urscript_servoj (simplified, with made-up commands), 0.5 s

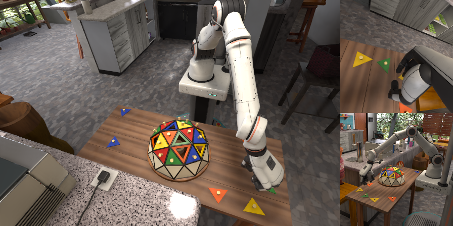R joints -27 42 88 21 44 -75, 589 367 95, -14 -17 -98, 35 91 -21, 14, tips 24 42 155, 25 92 156, 9 62 105, -14 57 94, -30 55 84. Torso joints 541. Base. Camera 1008 186 789, -65 -29 -70, -36 93 -4
servoj([-0.4780, 0.7287, 1.5365, 0.3686, 0.7614, -1.3092])
rq_move(230)
set_thumb([0.024, 0.042, 0.155])
set_index([0.025, 0.092, 0.156])
set_middle([0.009, 0.062, 0.105])
set_ring([-0.014, 0.057, 0.094])
set_little([-0.030, 0.055, 0.084])
set_torso([0.541])
set_base([0.000, 0.000, 0.0000])

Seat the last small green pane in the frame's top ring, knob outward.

servoj([-0.5475, 0.8234, 1.6186, 1.0291, 0.5452, -1.8930])
set_thumb([0.024, 0.042, 0.154])
set_index([0.024, 0.091, 0.156])
set_base([0.000, 0.000, 0.0001])
